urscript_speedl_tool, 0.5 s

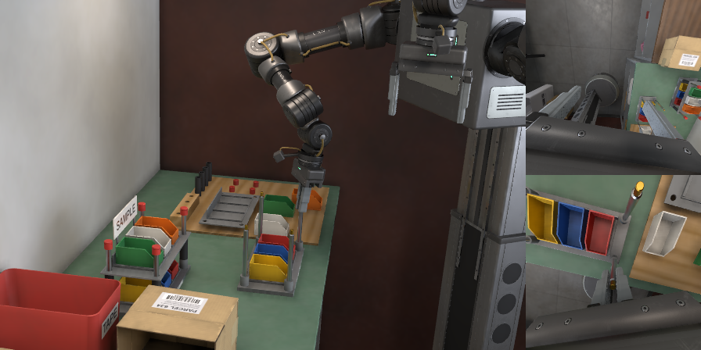R 135 699 1785, -11 99 -4, -31 0 95, 11. L 307 293 1239, 0 100 0, -95 0 32, 110. Base. Camera 840, 1 33 95, 100 -4 0

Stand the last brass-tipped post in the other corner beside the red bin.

speedl(in_tool([0.000, 0.000, 0.002, 0.00, 0.00, 0.00]), a=5) # right
rq_move(192) # right
speedl(in_tool([0.000, 0.000, 0.000, 0.00, 0.00, 0.00]), a=5) # left
rq_move(0) # left
set_base([0.000, 0.000, 0.000])
